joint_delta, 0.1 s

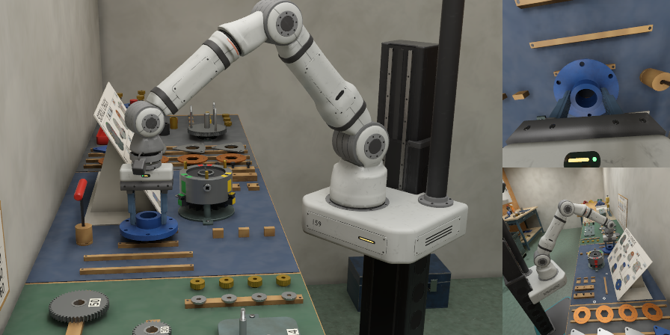R joints 16 34 92 0 53 -65, 615 -159 51, 0 0 -100, 75 -66 0, 56. Torso joints 439. Base. Camera 1477 1013 611, -68 -67 -29, -71 71 1

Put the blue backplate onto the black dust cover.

R507454519500525493490 B500500500
